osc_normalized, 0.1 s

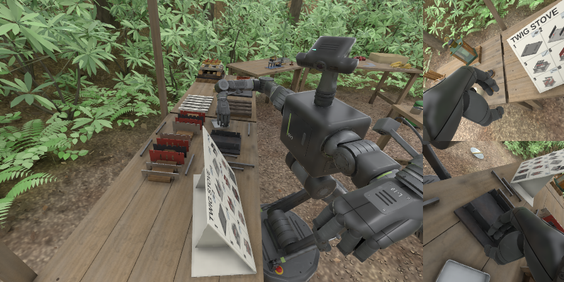R 296 -401 72, 1 0 -100, 2 100 0, 20, tips 15 29 124, 21 65 125, 4 64 125, -12 65 122, -28 66 109. L 321 456 323, 0 0 -100, -100 0 0, 30, tips 15 -24 124, 24 -70 125, 6 -70 125, -10 -40 66, -22 -39 60. Base. Camera 577 595 644, -17 -81 -56, -98 18 4

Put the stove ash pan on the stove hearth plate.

[-0.014, -0.079, -0.019, -0.014, -0.002, 0.019, 0.58, 0.000, 0.000, 0.000, 0.000, 0.000, 0.000, 0.000, 0.000, 0.000, 0.000, 0.000, 0.000, 0.000, 0.000, 0.000, 0.000, 0.000, 0.000, 0.000, 0.000, 0.000, 0.37, 0.000, 0.000, 0.000, 0.000, 0.000, 0.000, 0.000, 0.000, 0.000, 0.000, 0.000, 0.000, 0.000, 0.000, 0.000, 0.000, 0.000, 0.000]
